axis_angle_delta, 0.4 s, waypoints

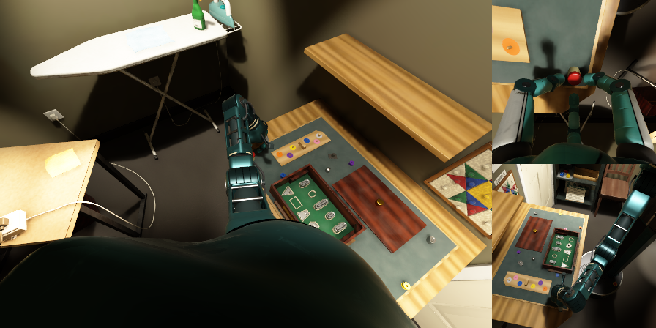R 541 213 71, -6 1 -100, -51 86 4, 35, tips 0 -26 152, 22 13 152, -23 13 153. Base. Camera 92 29 765, 47 22 -86, 43 -90 0

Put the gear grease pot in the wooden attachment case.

position: -0.2 0.1 -3.1; rotation: -0.32 0.94 0.06 0.3; gripper: 3.5; thumb: 0.0 0.1 0.0; index: 0.0 0.0 0.0; middle: 0.0 0.0 0.0
base: 0.0 0.0 0.0
